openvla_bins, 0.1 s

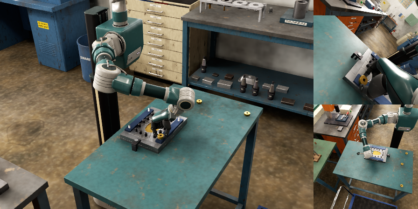R 18 130 1539, 2 85 53, -92 -19 35, 11, tips 15 29 124, 16 64 125, 7 45 63, -10 42 56, -22 42 51. Base. Camera 993, -3 -85 -53

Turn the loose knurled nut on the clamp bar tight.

129 128 128 129 166 151 0 128 128 128 128 128 128 128 128 128 128 128 128 128 128 128 128 128 128
